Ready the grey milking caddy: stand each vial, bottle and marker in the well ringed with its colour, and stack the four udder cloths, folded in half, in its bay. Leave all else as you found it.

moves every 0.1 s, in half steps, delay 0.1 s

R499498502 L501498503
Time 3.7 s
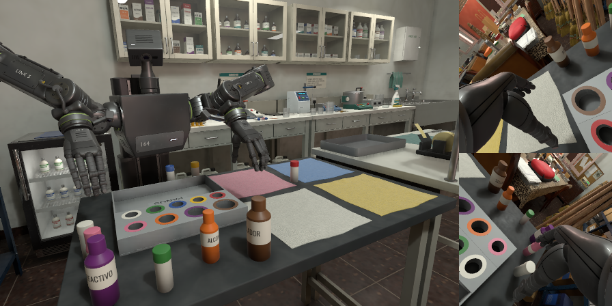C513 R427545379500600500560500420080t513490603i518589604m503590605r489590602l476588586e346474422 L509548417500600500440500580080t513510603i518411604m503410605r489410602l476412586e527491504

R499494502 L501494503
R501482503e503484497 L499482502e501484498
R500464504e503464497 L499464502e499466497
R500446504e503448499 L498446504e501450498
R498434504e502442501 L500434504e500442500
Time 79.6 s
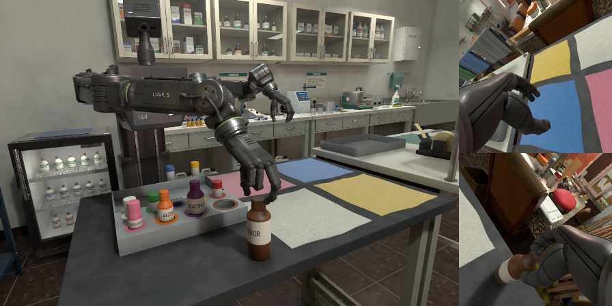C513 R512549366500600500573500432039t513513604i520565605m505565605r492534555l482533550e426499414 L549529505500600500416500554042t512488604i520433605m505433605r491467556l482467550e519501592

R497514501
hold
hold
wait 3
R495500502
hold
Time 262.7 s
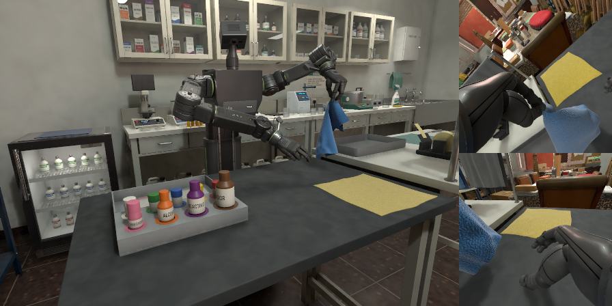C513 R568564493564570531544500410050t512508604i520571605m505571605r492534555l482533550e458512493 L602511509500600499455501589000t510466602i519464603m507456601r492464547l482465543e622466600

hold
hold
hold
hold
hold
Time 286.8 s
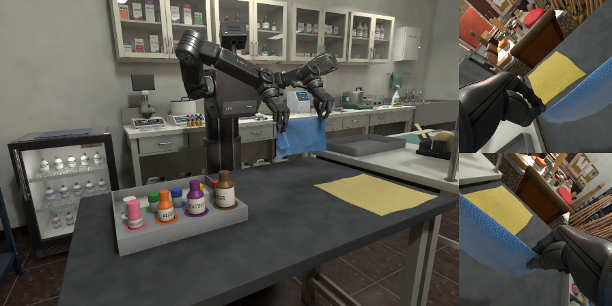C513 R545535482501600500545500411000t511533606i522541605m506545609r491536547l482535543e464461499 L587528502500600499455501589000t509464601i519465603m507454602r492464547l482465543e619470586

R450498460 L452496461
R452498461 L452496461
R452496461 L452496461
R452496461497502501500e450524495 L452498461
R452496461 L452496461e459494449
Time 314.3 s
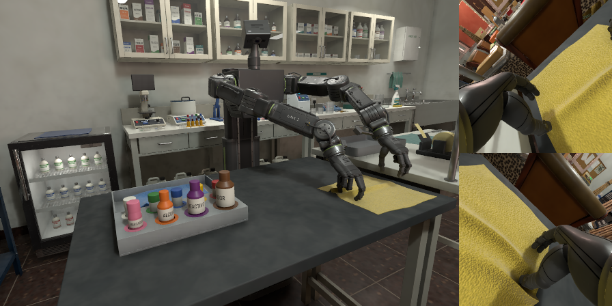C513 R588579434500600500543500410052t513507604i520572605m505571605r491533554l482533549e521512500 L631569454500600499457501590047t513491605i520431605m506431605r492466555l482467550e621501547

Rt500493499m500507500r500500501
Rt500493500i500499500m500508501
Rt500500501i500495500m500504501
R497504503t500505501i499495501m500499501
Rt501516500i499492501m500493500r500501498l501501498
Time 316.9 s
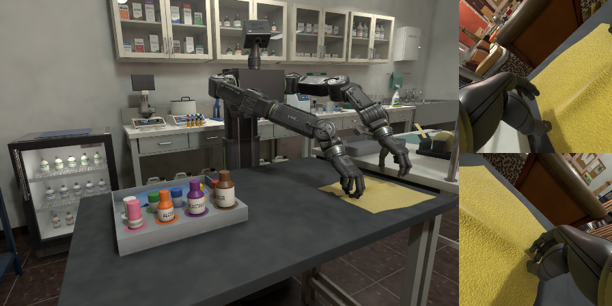C513 R588579433500600500543500410006t514534601i520557604m505548602r492534551l482534546e521512500 L631569454500600499457501590047t513491605i520431605m506431605r492466555l482467550e621501547

Rt500503500i499496500m500497500r500500498
R498500505t500501500r500500498l500501498
Rt501507498i499493499m499495499r500501498
Rt501510496i499491497m499493497l500501499
Rt502517492i499488495m499490495
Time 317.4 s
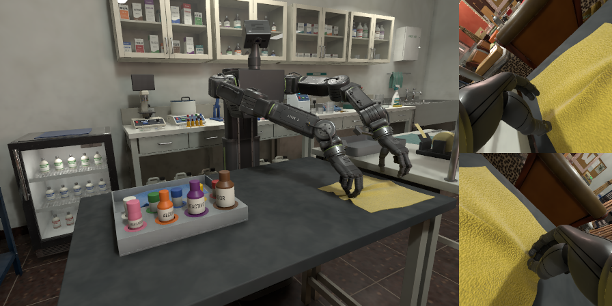C513 R588579433500600500543500410001t514535601i519552605m505547603r492534548l482534544e521512500 L631569454500600499457501590047t513491605i520431605m506431605r492466555l482467550e621501547

R496500505t503524486i498484493m499486492r499501499
Rm500489495l500500499
Ri498487495
R496498505i499486494m499493497
Rt499488507i502502502m501508507r500498508l501498507
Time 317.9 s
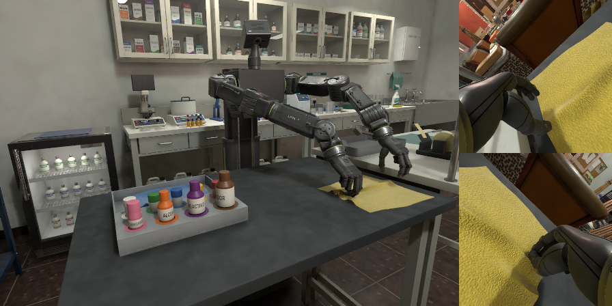C513 R588579434500600500543500410000t514545598i518548603m504535598r491536547l482535543e521512500 L631569454500600499457501590047t513491605i520431605m506431605r492466555l482467550e621501547

Rt499490507i502500502m501506507
R498498505t498492506i500499502m501504506
Rt498497503i500497501m501500503
Rt498500502i500495500
Rt498501501i500494499
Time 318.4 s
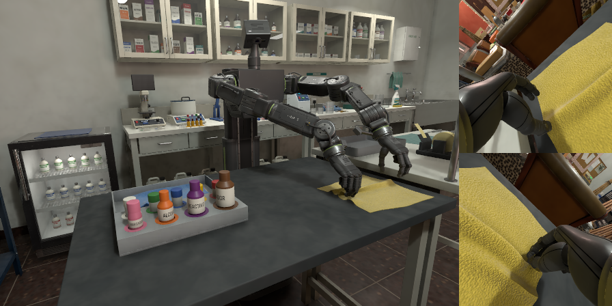C513 R588579433500600500543500410000t514540604i520547606m505537604r491534555l482533550e521512500 L631569454500600499457501590047t513491605i520431605m506431605r492466555l482467550e621501547

Ri500493498
Rt498503499i499493498 L498500504
Rt500518493i497490496m499494496r500500499l500500499 L498502505
Rt502530483i494484492m497488491r500500497l500500498 L495506507
Rt505537476i493480489m497484488l501500498 L492508508
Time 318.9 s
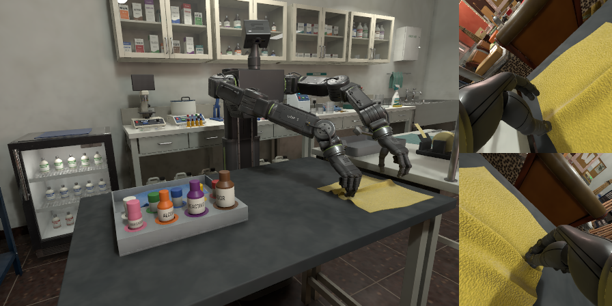C513 R588579433500600500543500410000t514541605i522544606m505536605r491534555l482533550e521512500 L631570454500600499457501590047t513491605i520431605m506431605r492466555l482467550e621501547

Ri493481490m498488491l501500498 L490512507
Rt505523483i494484492m498493495r500500498l501501498 L490514509
Rt505520485m499495497r500500498l500500498 L488520508
Rr500500498l500500498 L490524509
Rr500500498l500500498 L490526507
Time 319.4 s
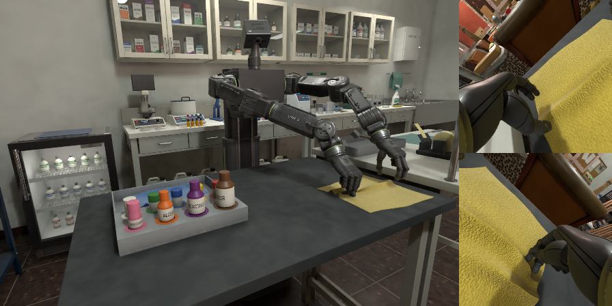C513 R588579434500600500543500410000t513555599i520540604m503528599r491534551l482533546e521512500 L630573455500600499457501590047t513491605i520431605m506431605r492466555l482467550e621502547

Rm499494496r500501498 L493522506
Rr500501498l500501498 L496518505
L498516504
Rr500501499 L498512504
Rr500501499l500501499 L498506504
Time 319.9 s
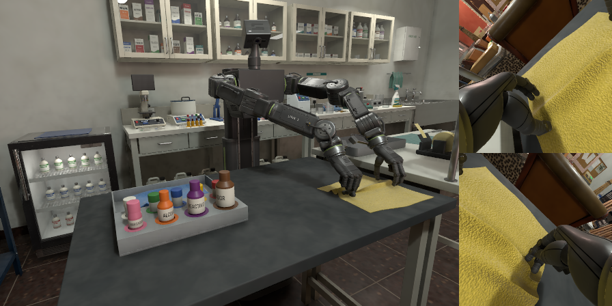C513 R588579434500600500543500410000t513555599i520540605m504528599r491534548l482534544e521512500 L629578455500600499457501590047t513491605i520431605m506431605r492466555l482467550e620505547

Rr500501499 L498502504
Rr500501499
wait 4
L498500504
hold
hold
hold
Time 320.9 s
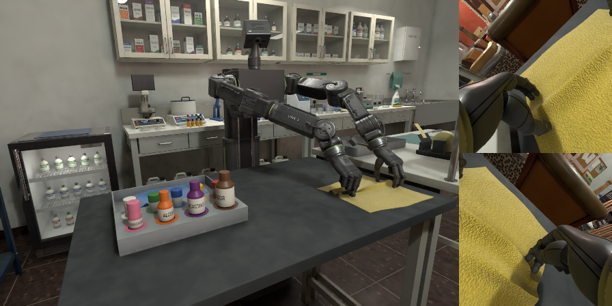C513 R588579434500600500543500410000t513555599i520540605m504528599r492536547l482535543e521512500 L629579455500600499457501590048t513491605i520431605m505431605r492466555l482467550e619506547

hold
hold
Lm499499500
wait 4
Lm500499500
hold
hold
Lt500495500i500505500m500505500
hold
Li500505500
Lt500495500i500505500m500505500
Li500505500m500505500
Lt500495500i500505500m500505500
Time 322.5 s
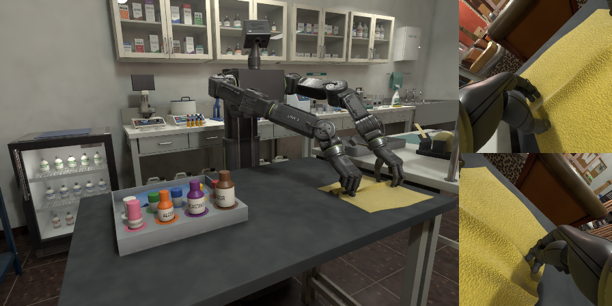C513 R588579434500600500543500410000t513555599i520540605m504528599r492536547l482535543e521512500 L629579455500600499457501590039t513488605i520437605m505435605r492466555l482467550e619506547

Li500505500m500505500
Lt500495500i500505500m500505500
Lt500495500i500505500m500505500
Lt500494500i500505500m500505500
Lt500493500i500505500m500505500
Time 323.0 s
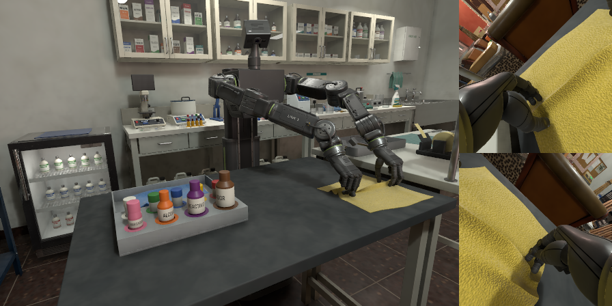C513 R588579434500600500543500410000t513555599i520541605m504528599r492536547l482535543e521512500 L629579455500600499457500590029t513485605i520445605m505443605r492466555l482467550e619506547

Lt500493499i500505500m500505500
Lt500492499i500505500m500505500
Lt500492499i500505500m500505500
Li500506500m500505500
Lt500495500i500506500m500506500
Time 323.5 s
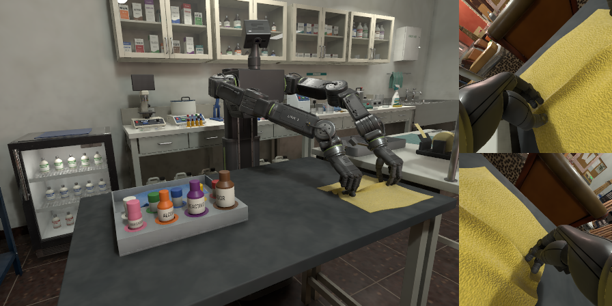C513 R588579434500600500543500410000t513555599i520540605m504528599r492536547l482535543e521512500 L629579455500600499457501590014t513477604i520452606m505449606r492466555l482467550e619506547

Lt500496500i500507499m500506499
Lt500496500i500507498m500506499
Lt500495500m500506500
Lt500495500
Lt500494500i499503499m500505500
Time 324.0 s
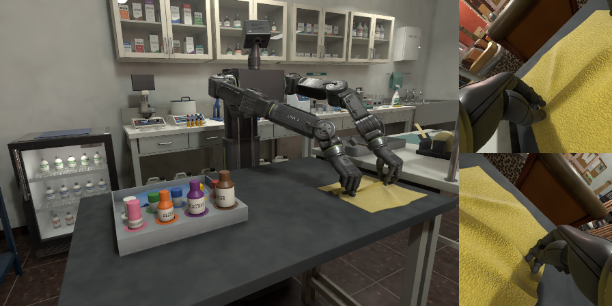C513 R588579434500600500543500410000t513555599i520540605m504528599r492536547l482535543e521512500 L629579455500600499457501590001t513472605i521459605m505457605r492466555l482467550e619506547

Lt500495499i499502499m500503499
Lt501483494i496507497m499508495r500500499l500500499
Lt503469485i494514493m498515490r500500497l501500498
Lt506461477i492519490m497520487
Li493519489l501500498
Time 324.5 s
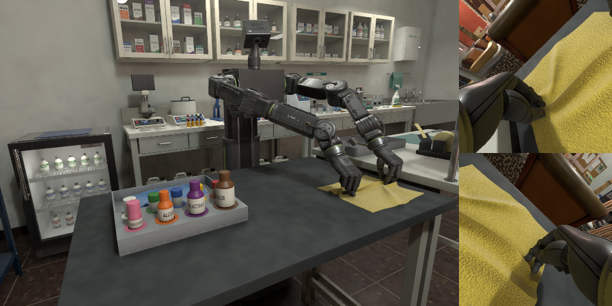C513 R588579434500600500543500410000t513555599i520540605m504528599r492536547l482535543e521512500 L629579455500600499457501590000t512469605i520459605m505460606r492466554l482467549e619506547

Lt506463478r500500498l501500498
Li492518490r500500498
Lr500500498l500500498
Lt506463478r500500498l500500498
Lr500500498
Lr500500498l500499498
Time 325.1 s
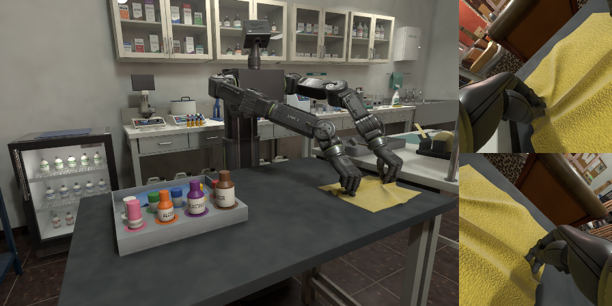C513 R588579434500600500543500410000t513555599i520541605m504528599r492536547l482535543e521512500 L629579455500600499457501590000t512469605i520461604m506460606r492466550l483467545e619506547

Lr500499498
hold
Ll500499499
Lr499499499
hold
Ll500499500
Lr500499499
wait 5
R497498503
R497494503 L498498504
R498492505 L498496504
R498488505 L498494504
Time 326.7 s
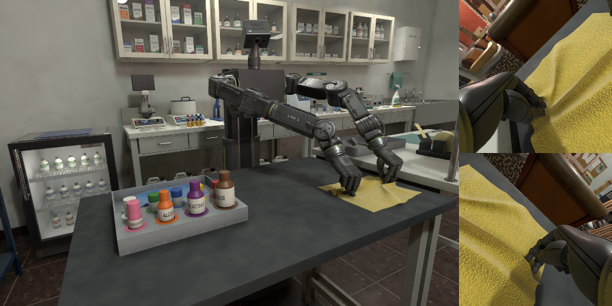C513 R588579434500600500543500410000t513555599i520540605m504528599r492536547l482535543e521512500 L629579455500600499457501590000t512469605i520461604m506460606r491464547l482465543e619506547

R498484505 L498492505
R496480505i495485492m499495496 L498488505
R496478505t503506495i498494497m501505501r500500501l500500501 L498486505
R496476505t500481505i500512501m502526506r500499503l501498505 L500484504
R496474505498500499500t500460507i502526502m503536507r500498507l500498504 L500484504
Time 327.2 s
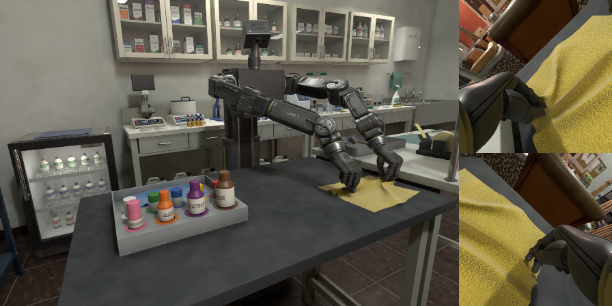C513 R588576434500600500543500410000t514554598i521541605m503529599r492536548l481535543e519509498 L629577455500600499457501590000t512469605i520461604m506460606r491464547l482465543e620505547

R497474507t497454508i500527501m502535507r500499504l501499506 L500486504
R496476509t497456508i501523501m501529506 L498486505
R494480508i499511499m499517501r500500502 L498488505
R495482507l500500501 L498488504
R497486507t500498499
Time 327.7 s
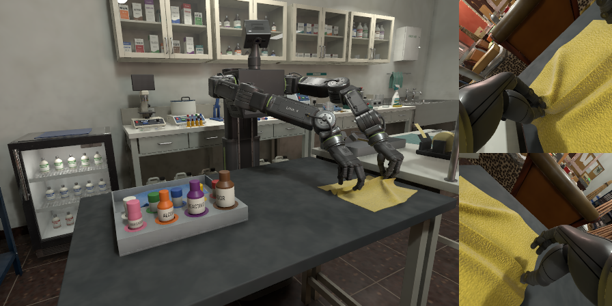C513 R587571434500600499543499410046t512510605i521569605m505568605r492534553l482533550e516506496 L629575456500600499457501590000t512469605i520461604m506460606r491464547l482465543e621503548

R497490507t501500499i499500500m500501500r500500501 L498492504
Rr500500501
R496494505t501500500
hold
hold
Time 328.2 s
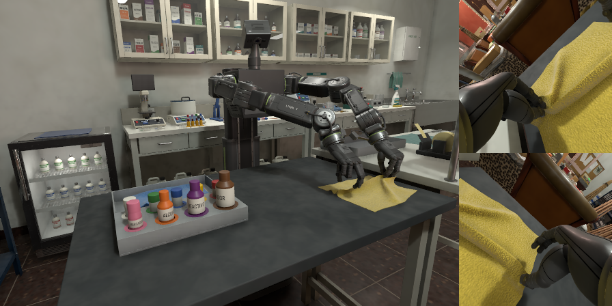C513 R587570435500600499543499410048t512509604i520569605m505570605r492534555l482533550e515505495 L629574455500600499457501590000t512469605i520461604m506460606r491464547l482465543e622502548

R498498504
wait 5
R499500502
Lt506462478
R498498504
hold
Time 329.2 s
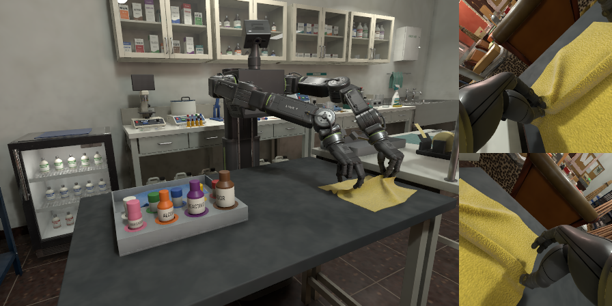C513 R587570435500600499543499410048t513509605i520569605m505570605r492534555l482533550e515505496 L629574455500600499457501590000t512469605i520461604m506460606r491464547l482465543e622502548

hold
Lt506462477
R498500504t500501500i500499500
R498502505t501510499i500495500m500495500r500500499l500500499
R497504507t500502500i500498500m500498500r500500501l501500500
R496506509t500508499i500495500m500496500r500499500
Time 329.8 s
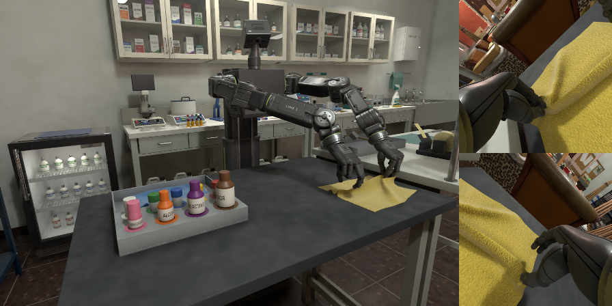C513 R587570435500600499543499410040t513514604i520567605m505567605r492534555l482533550e515505496 L629574455500600499457501590000t512468605i521461605m506460606r491464547l482465543e622502548

R495510511t499497500i500501500m501500500r500500501
R497514512i500501500
R498518510m500501500
R498522510
R497524507
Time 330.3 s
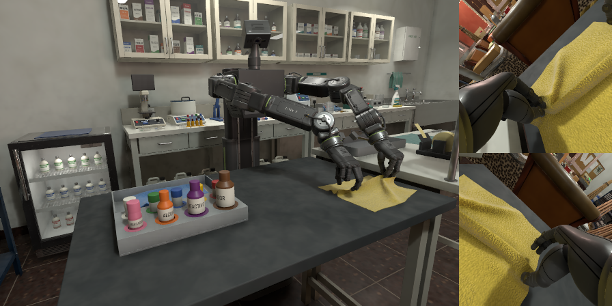C513 R587573436500600499543499410042t512512604i520567605m505567605r492534556l483533550e514506495 L629574455500600499457501590000t512468605i521461605m506460606r491464547l482465543e622502548

R496522505
R497518503
R498514504
R498512504
hold
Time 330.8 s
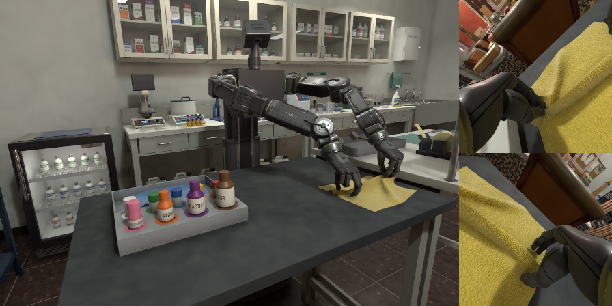C513 R587578437500600499543499410042t512512604i520567605m505567605r492534556l483533550e515509496 L629574455500600499457501590000t512468605i521461605m506460606r491464547l482465543e622502548

R497504503
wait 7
R498500504
hold
hold
Rt501500500
